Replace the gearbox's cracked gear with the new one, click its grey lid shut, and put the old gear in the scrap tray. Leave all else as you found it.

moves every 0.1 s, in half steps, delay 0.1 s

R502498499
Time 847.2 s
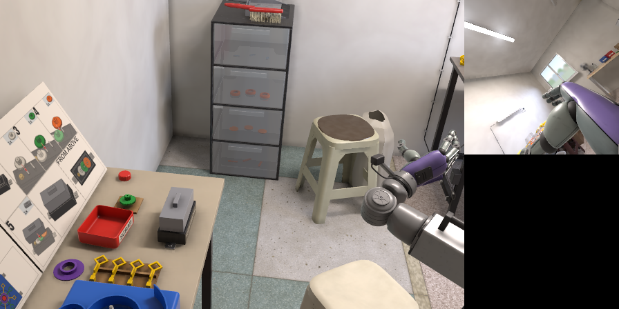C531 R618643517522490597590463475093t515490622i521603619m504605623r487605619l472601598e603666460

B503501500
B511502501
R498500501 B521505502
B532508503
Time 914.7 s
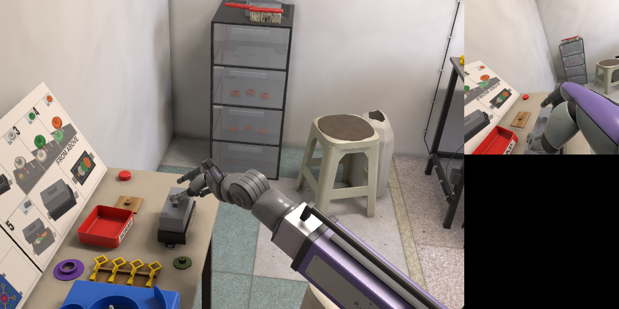C531 R474675503416554509510499599031t515512622i515582623m507535585r492530576l482531567e533658455

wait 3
Rt500499500i500501500m500501501
Rt500495501i502507500m500505509
Rt500487501i503513498m499525528
Rt500482500i506516497m498544533
Rt501483499i506514497m501554524
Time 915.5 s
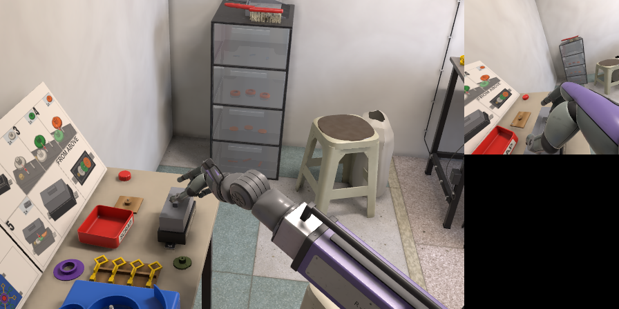C531 R474675503416554509510499599044t514507623i517589622m505544600r491532578l482532570e533658455

Ri505509498m502539510
Rm502525501
Rt500498500m501512499
hold
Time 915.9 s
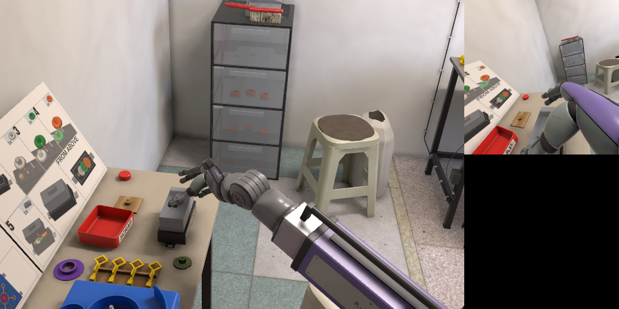C531 R474675503416554509510499599093t515491622i523603619m506599624r491532578l482532570e533658455

R500498497502498499500t500504500i500497501m500496500
R501498494502496496500t500508500i500494502m500491500
R502498489505490489500t500510500i500491503m500489500
R505498482507482483500t500510500i500490503m500489500
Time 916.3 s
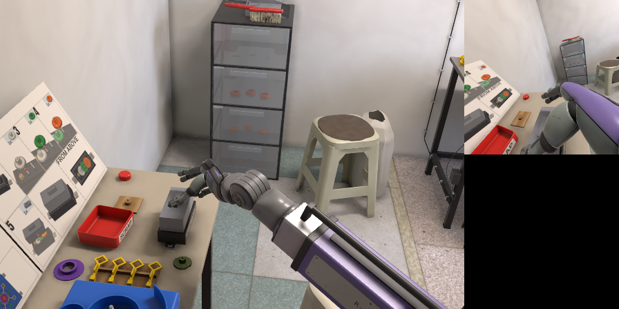C531 R474675502417555509509499600091t515494622i523601620m507599623r491532578l482532570e533658455

R506496477511476480500t500511500i500490502m500489500
R505496472511474478500t500511500i500490501m500489500
R504498471512472475500t500509500i500489501m500490500
R504500471513472474500t500507500i500489500m500490500
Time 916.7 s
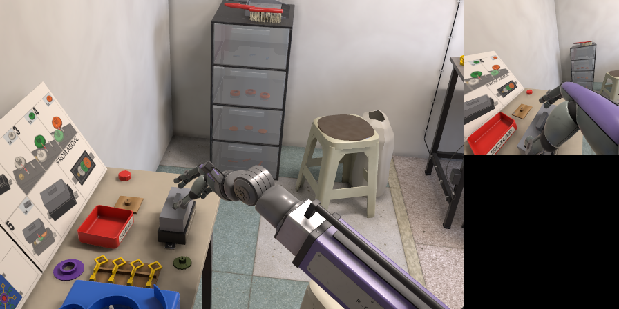C531 R475675498424565501495492600064t515508622i523588623m506585623r491532578l482532570e535655455

R504500471512470475500t500506500i500489500m500489500
R503500469512472475500t500506500m500489500
R504500471512472475500t500507500i500494500m500494500
R503500469512472475500t500507500i500493500m500495500
